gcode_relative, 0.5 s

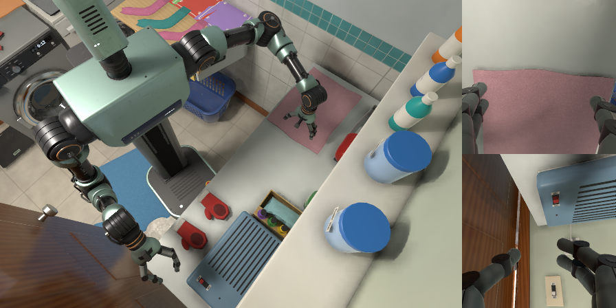R 510 -259 1094, 77 0 -64, 0 100 0, 45, tips 0 -32 145, 12 31 146, -12 30 146. L 383 523 961, 0 0 -100, -98 -19 0, 126, tips 0 74 146, 12 -73 147, -12 -73 147. Base. Camera 611 -73 2033, -28 24 -93, 64 77 0

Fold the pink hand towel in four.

T1 G91 G1 X0.0 Y0.0 Z0.0 A0.0 B0.0 C0.0 S45.4
T2 G91 G1 X-6.8 Y6.6 Z-32.2 A0.4 B0.1 C0.0 S126.1
